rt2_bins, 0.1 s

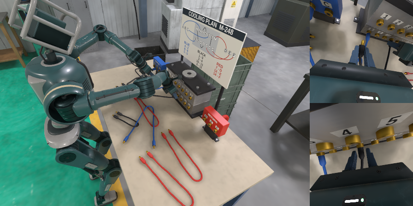R 652 -69 68, 46 0 -89, 1 -100 0, 28. L 578 105 133, 57 -14 -81, 0 -99 17, 16. Base. Camera 140 -829 808, 32 67 -67, 90 -43 1

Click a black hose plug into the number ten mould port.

0 124 128 133 128 128 128 190 128 128 128 128 128 128 254 128 128 128
